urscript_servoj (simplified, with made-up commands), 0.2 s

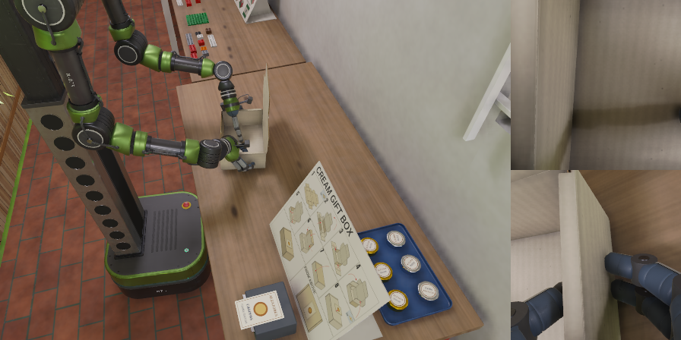R joints 3 -12 84 69 -55 49, 482 -130 35, 56 16 -81, -9 -96 -25, 5, tips 0 -7 142, 12 14 144, -12 17 144. L joints -11 -2 81 40 -68 78, 469 89 20, 23 2 -97, -10 -99 -4, 126, tips 0 75 146, 12 -74 147, -12 -74 147. Torso joints 757. Base. Camera 427 -1092 1052, 5 67 -74, 99 -12 -4
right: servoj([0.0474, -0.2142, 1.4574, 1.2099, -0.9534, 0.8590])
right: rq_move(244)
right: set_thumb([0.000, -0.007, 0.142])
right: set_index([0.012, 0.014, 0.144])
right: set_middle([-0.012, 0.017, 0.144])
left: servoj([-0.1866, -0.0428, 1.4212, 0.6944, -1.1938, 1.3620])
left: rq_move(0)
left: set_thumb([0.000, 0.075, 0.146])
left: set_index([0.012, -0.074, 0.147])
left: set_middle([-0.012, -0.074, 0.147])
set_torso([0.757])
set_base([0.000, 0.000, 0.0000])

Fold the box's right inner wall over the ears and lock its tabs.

right: servoj([0.0328, -0.2162, 1.4729, 1.1703, -0.9388, 0.8895])
right: rq_move(255)
right: set_thumb([0.000, 0.011, 0.132])
right: set_index([0.012, 0.002, 0.140])
right: set_middle([-0.012, 0.001, 0.139])
left: servoj([-0.2002, -0.0403, 1.4098, 0.6650, -1.1765, 1.3773])
left: rq_move(19)
left: set_thumb([0.000, 0.067, 0.149])
left: set_index([0.012, -0.073, 0.147])
left: set_middle([-0.012, -0.073, 0.146])
set_base([0.000, 0.000, -0.0002])
